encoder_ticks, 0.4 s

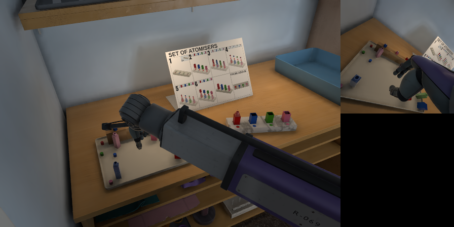R joints -17 100 143 -29 -76 52, 739 125 932, 0 0 -100, 83 -56 0, 30, tips 15 25 122, 23 70 123, 6 70 123, -9 31 78, -19 32 70. Torso joints 522. Base. Camera 195 430 1466, 63 -52 -57, -66 -75 -5
1859,3188,143,1718,1178,2638,30,15,25,122,23,70,123,6,70,123,-9,31,78,-19,32,70,522,0,0,2048

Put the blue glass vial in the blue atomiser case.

1791,3158,187,1701,1176,2699,30,15,25,122,23,70,123,6,70,123,-8,31,77,-18,32,71,522,0,0,2048
